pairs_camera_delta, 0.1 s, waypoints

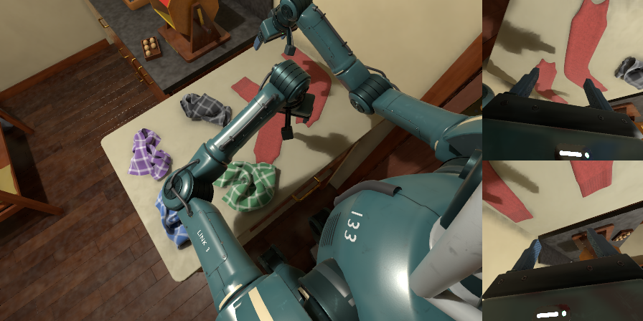R 96 -401 752, -18 -8 98, -89 44 -13, 90. L 132 -128 633, 19 11 98, -94 -27 21, 87. Base. Camera 1505, -9 -43 -90

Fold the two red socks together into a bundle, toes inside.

R: position x=+20 y=-9 z=+19 rotation rx=+1.9 ry=-1.8 rz=-1.5 grip=-6 | L: position x=+13 y=-10 z=+17 rotation rx=-0.1 ry=+0.2 rz=+1.1 grip=-7 | base forward=+0 left=-1 turn_left=+0.0
